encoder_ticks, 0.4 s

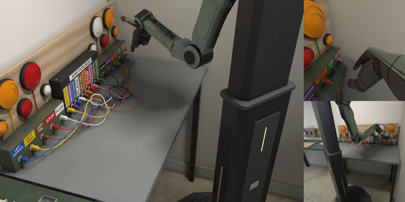R joints -8 10 97 -25 -72 72, 680 24 146, 32 22 -92, 56 -83 0, 20, tips 20 29 148, 20 83 150, 8 53 88, -13 48 79. Torso joints 827. Base. Camera -790 863 880, 71 -45 -54, -54 -84 -1
1953,2164,3148,1761,1228,2867,20,20,29,148,20,83,150,8,53,88,-13,48,79,827,0,0,2048

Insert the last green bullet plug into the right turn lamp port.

1933,2124,3257,1754,1141,2844,20,20,29,149,20,83,150,8,53,89,-13,48,79,827,0,0,2048
